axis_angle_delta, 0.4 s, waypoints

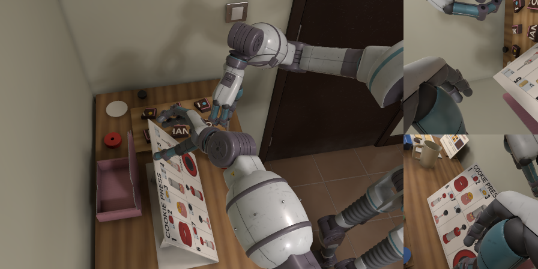R 542 -289 1150, 3 3 -100, 70 71 4, 20, tips 21 37 153, 30 78 155, 6 78 154. L 748 -170 1248, 84 -22 -50, 25 97 0, 92, tips 21 -2 154, 30 -114 155, 5 -114 154. Base. Camera 746 413 2022, -11 -59 -80, -98 18 0

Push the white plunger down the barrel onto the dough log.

right position: -0.1 -0.1 -2.1; gripper: 2.0; thumb: 0.0 0.0 0.0; index: 0.0 0.0 0.0; middle: 0.0 0.0 0.0
left position: 0.0 0.0 0.0; gripper: 9.2; thumb: 0.0 0.1 0.0; index: 0.0 0.0 0.0; middle: 0.0 0.0 0.0
base: 0.0 0.0 0.0
